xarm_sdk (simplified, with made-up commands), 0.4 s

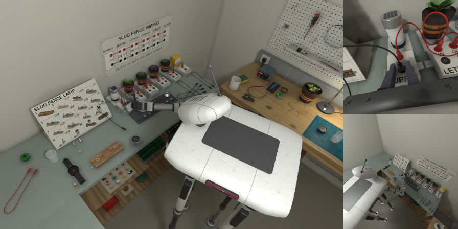R 785 -281 906, 79 -23 -56, -29 -96 0, 24. Base. Camera 51 642 2166, 24 -61 -76, -88 -46 9
arm.set_servo_cartesian([785.0, -281.4, 905.9, -179.5, -55.9, -17.1])
arm.set_gripper_position(188)
base.move(0.0, 0.0, 0.0)

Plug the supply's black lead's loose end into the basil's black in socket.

arm.set_servo_cartesian([766.6, -275.2, 919.0, -179.2, -54.5, -17.3])
